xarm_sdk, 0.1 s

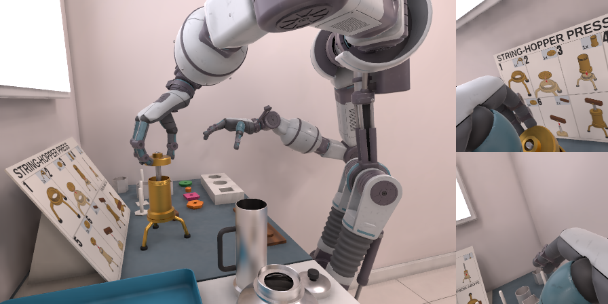R 473 -79 1030, 38 76 -52, 92 -25 30, 119, tips 21 -14 152, 30 130 154, 6 130 155. L 558 354 1052, 1 0 -100, -50 -87 -1, 59, tips 21 -17 153, 30 -97 154, 5 -95 154. Base. Camera 261 1010 1192, 16 -97 -19, -99 -17 -1
right.set_servo_cartesian([472.8, -79.1, 1029.9, 150.1, -52.8, 99.6])
right.set_gripper_position(850)
right.move_thumb(21.3, -13.6, 151.9)
right.move_index(29.9, 129.6, 153.6)
right.move_middle(5.8, 130.3, 154.5)
left.set_servo_cartesian([558.4, 353.6, 1052.4, -179.7, -0.2, -29.7])
left.set_gripper_position(420)
left.move_thumb(21.2, -17.2, 153.2)
left.move_index(29.9, -97.4, 154.5)
left.move_middle(5.2, -95.4, 154.3)
base.move(0.0, 0.0, 0.0)

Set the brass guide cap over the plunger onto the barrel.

right.set_servo_cartesian([472.5, -79.0, 1029.8, 150.1, -52.7, 99.6])
right.move_thumb(21.2, -13.5, 151.9)
right.move_index(30.0, 129.5, 153.6)
right.move_middle(5.7, 130.2, 154.5)
left.set_servo_cartesian([558.4, 353.6, 1048.9, -179.7, -0.3, -29.8])
left.set_gripper_position(316)
left.move_thumb(23.4, -47.0, 148.0)
left.move_index(29.2, -78.4, 151.5)
left.move_middle(5.8, -85.6, 152.1)
base.move(-0.1, 0.1, 0.0)
